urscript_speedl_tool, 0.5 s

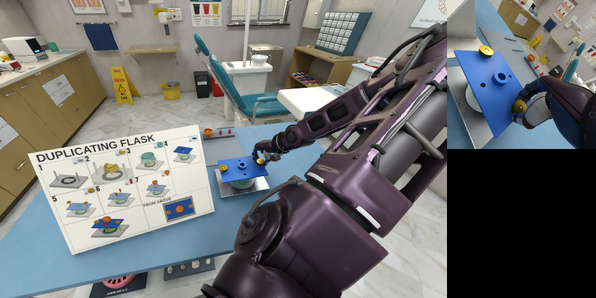R 137 434 419, -1 100 0, -59 -1 81, 21, tips 11 22 104, 19 54 105, 4 57 105, -8 36 47, -18 35 43. Base. Head -57 41. Camera 530, 0 66 75, 100 0 0

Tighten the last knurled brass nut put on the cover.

speedl(in_tool([0.000, 0.002, -0.002, 0.00, 0.00, 0.00]), a=5)
rq_move(166)
set_thumb([-0.023, -0.073, 0.028])
set_index([0.005, 0.043, 0.013])
set_middle([0.000, 0.041, 0.013])
set_ring([0.000, 0.000, 0.000])
set_little([0.000, 0.000, 0.000])
set_base([0.000, 0.000, 0.000])
set_head([0.00, 0.00])
